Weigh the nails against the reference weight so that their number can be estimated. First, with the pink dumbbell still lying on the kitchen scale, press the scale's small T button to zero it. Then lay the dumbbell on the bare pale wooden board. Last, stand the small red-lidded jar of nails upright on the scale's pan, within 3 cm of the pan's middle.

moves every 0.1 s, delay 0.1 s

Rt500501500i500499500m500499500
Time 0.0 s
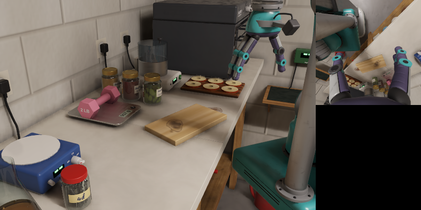C524 R556553404500600500407500464106t500437622i510562623m490562623e608518438

R497501504500501501500t500509500i500491500m500491500
R493503509501502502500t500512500i500488500m500488500
R486507518501504503500t500511500i500489500m500489500
R478510526502506504500t500509499i500490499m500490499
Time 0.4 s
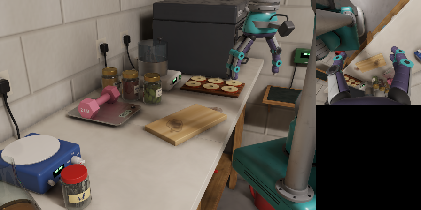C524 R554554406498600501406499466092t500446623i510553624m490553624e608518439

R473512533502508506500t500507499i500490499m500490499
R470513536503508507500t500506500i500489500m500489500
R469513538503509508500t500506500i500488500m500488500
R468514539502509508500t500507500i500488500m500488500
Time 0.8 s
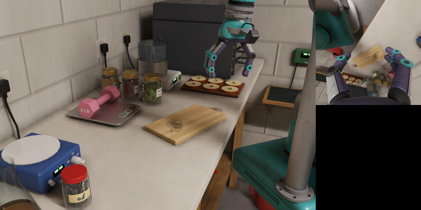C524 R542559421490599504403492477073t500454622i510541623m490541623e608518440

R468514539502509508500t500507500i500494500m500494500
R468514539502509508500t500508500i500495500m500495500
R468514539502509508500t500508500i500496500m500496500
R468515539502509509500t500508500i500497500m500497500
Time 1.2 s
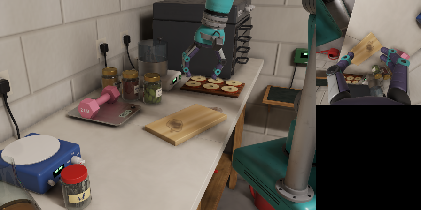C524 R528565437480598508402481490056t500462622i510532623m490532623e604518442

R468515539502509509500t500506499i500492499m500492499
R468514539501508509500t500503500i500499500m500499500
R467514539501508509500t500508499i500494499m500494499
R467514539501509509500t500501500i500502500m500502500
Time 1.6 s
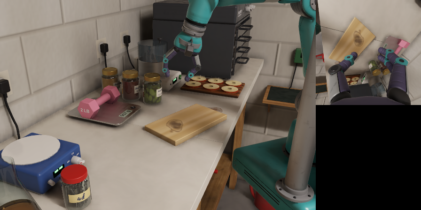C524 R514571454470595512405470502044t500469622i510528623m490528623e598520444

R468514539501509509500
R468514539500508509500
R468515539500508509500
R467516538500508509500
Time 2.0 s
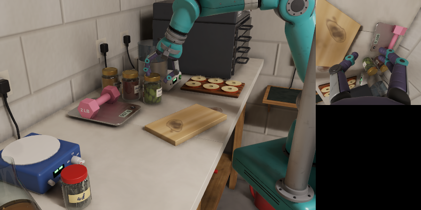C524 R500578471461590517410459514044t500470622i510529623m490529623e588523448

R468518537500507509500
R469521537500507509500
R470525536499507509500
R471528534499507508500
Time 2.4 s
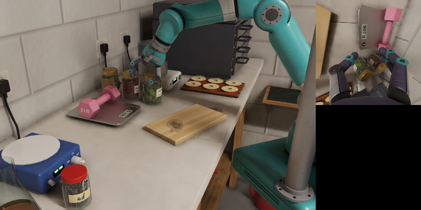C524 R486586487452585521418448524045t500470622i510529623m490529623e577529455

R474530531499506507500
R477531526500504506500
R483527520500503505500
R489521513500502504500
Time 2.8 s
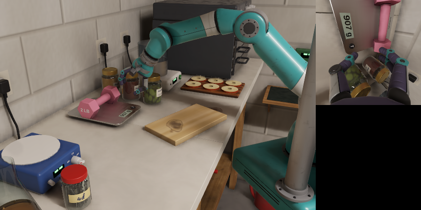C524 R476599500447581523425442531045t500470622i510529623m490529623e567539462

R494512507
hold
R499501500
hold
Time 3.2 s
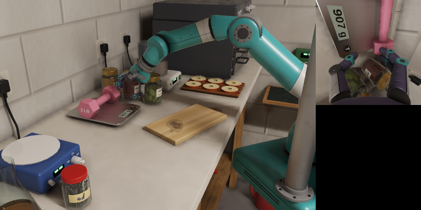C524 R473603503445580524427440532045t500470622i510529623m490529623e564543465

hold
R501503499
R501509498
R501513498
